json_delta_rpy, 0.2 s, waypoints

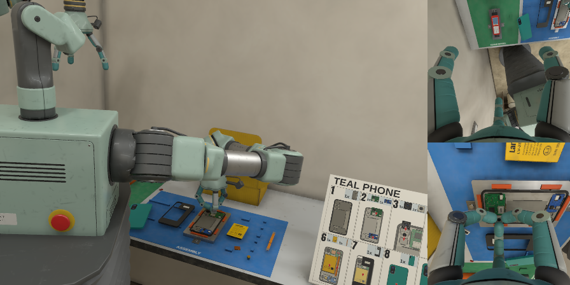R 425 -389 35, 0 0 -100, -59 80 0, 9, tips 0 -12 132, 12 7 132, -10 6 133. L 466 46 494, 0 0 -100, 0 -100 0, 142, tips 0 82 147, 71 -41 147, -71 -41 147. Base. Camera -669 -278 666, 94 -9 -33, -7 -100 7

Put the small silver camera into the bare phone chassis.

{"right": {"position": {"x": 3.7, "y": 15.6, "z": -9.3}, "rotation": {"roll": 0.1, "pitch": 0.0, "yaw": -0.2}, "grip": 0.00, "thumb": {"thumb_x": 0.0, "thumb_y": 2.3, "thumb_z": -1.2}, "index": {"index_x": -3.8, "index_y": -3.0, "index_z": -3.2}, "middle": {"middle_x": 3.5, "middle_y": -2.1, "middle_z": -2.1}}, "left": {"position": {"x": 0.5, "y": -0.4, "z": -0.1}, "rotation": {"roll": -0.1, "pitch": -0.1, "yaw": 0.0}}, "base": {"forward": -0.1, "left": -0.2, "turn_left": 0.0}}
